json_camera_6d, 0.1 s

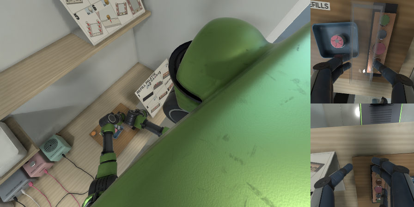R -95 142 926, -1 48 87, -57 71 -40, 44, tips 0 -31 145, 12 30 147, -12 30 147. L -244 164 934, -2 49 87, 58 -70 41, 49, tips 0 34 144, 12 -33 146, -12 -33 146. Base. Camera 969, 0 -47 -88
{"right": {"position": [-0.095, 0.142, 0.926], "rotation": [0.819, 0.504, -0.273, -0.573, 0.715, -0.400], "gripper": 0.044, "thumb": [0.000, -0.031, 0.145], "index": [0.012, 0.030, 0.147], "middle": [-0.012, 0.030, 0.147]}, "left": {"position": [-0.244, 0.164, 0.934], "rotation": [-0.812, -0.518, 0.269, 0.584, -0.703, 0.407], "gripper": 0.049, "thumb": [0.000, 0.034, 0.144], "index": [0.012, -0.033, 0.146], "middle": [-0.012, -0.033, 0.146]}, "base": [0.000, 0.000, 0.000]}

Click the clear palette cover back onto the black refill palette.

{"right": {"position": [-0.095, 0.142, 0.926], "rotation": [0.819, 0.504, -0.273, -0.573, 0.715, -0.400], "gripper": 0.044, "thumb": [0.000, -0.032, 0.145], "index": [0.012, 0.029, 0.147], "middle": [-0.012, 0.030, 0.147]}, "left": {"position": [-0.228, 0.132, 0.958], "rotation": [-0.812, -0.519, 0.266, 0.583, -0.706, 0.401], "gripper": 0.035, "thumb": [0.000, 0.001, 0.132], "index": [0.012, -0.005, 0.138], "middle": [-0.012, -0.005, 0.138]}, "base": [0.000, 0.000, 0.000]}
